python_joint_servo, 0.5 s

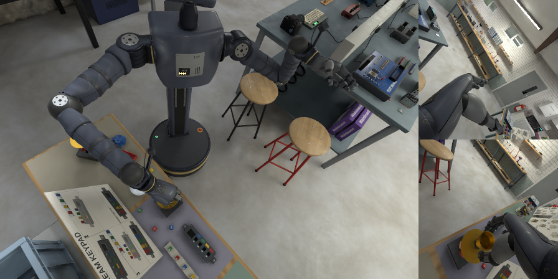R joints 88 47 -95 86 105 -50 -28, 599 -182 1019, 0 -1 -100, 51 86 -1, 51, tips 14 14 124, 23 80 126, 6 80 125, -10 41 65, -21 39 60. L joints 15 57 40 140 30 -95 125, 428 485 1370, 100 -9 -3, -8 -99 14, 96, tips 15 12 123, 21 -106 124, 4 -106 125, -13 -107 122, -28 -104 102. Torso joints 763. Base. Camera 791 -183 1847, -42 24 -87, 25 96 14
right.servo_j([1.530, 0.827, -1.658, 1.500, 1.830, -0.869, -0.480])
right.gripper.move(0.051)
right.move_thumb(0.014, 0.014, 0.124)
right.move_index(0.023, 0.080, 0.126)
right.move_middle(0.006, 0.080, 0.125)
right.move_ring(-0.010, 0.041, 0.065)
right.move_little(-0.021, 0.039, 0.060)
left.servo_j([0.262, 0.987, 0.700, 2.443, 0.516, -1.649, 2.181])
left.gripper.move(0.096)
left.move_thumb(0.015, 0.012, 0.123)
left.move_index(0.021, -0.106, 0.124)
left.move_middle(0.004, -0.106, 0.125)
left.move_ring(-0.013, -0.107, 0.122)
left.move_little(-0.028, -0.104, 0.102)
torso.move(0.763)
base.move(0.000, 0.000, 0.000)

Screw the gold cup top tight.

right.servo_j([1.412, 0.500, -1.393, 0.899, 2.039, -1.619, -1.642])
right.gripper.move(0.042)
right.move_thumb(0.015, 0.019, 0.124)
right.move_index(0.023, 0.075, 0.126)
right.move_middle(0.007, 0.075, 0.125)
right.move_little(-0.021, 0.039, 0.059)
left.servo_j([0.262, 0.987, 0.700, 2.442, 0.516, -1.649, 2.180])
